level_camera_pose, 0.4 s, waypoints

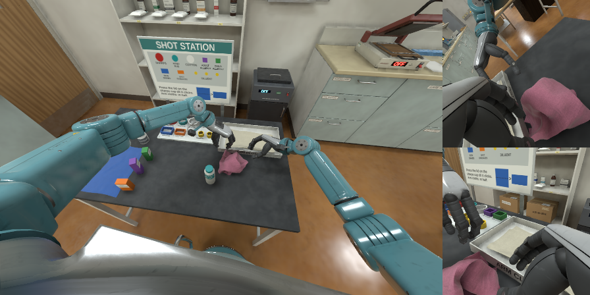R 142 532 404, -64 77 -8, -13 0 99, 37, tips 15 20 124, 21 72 125, 5 73 125. L 5 516 427, 0 100 0, -100 0 6, 31, tips 15 -24 125, 21 -70 125, 4 -70 125. Base. Camera 609, 0 78 63, 100 0 0
R536633351436577492487500599037t500500500i500500500m500500500 L501629357500600500400500506031t500500500i500500500m500500500 B500500500

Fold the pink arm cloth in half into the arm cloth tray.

Rt501500500m500499500 L504635359500600500405499530030i500501500m500501500
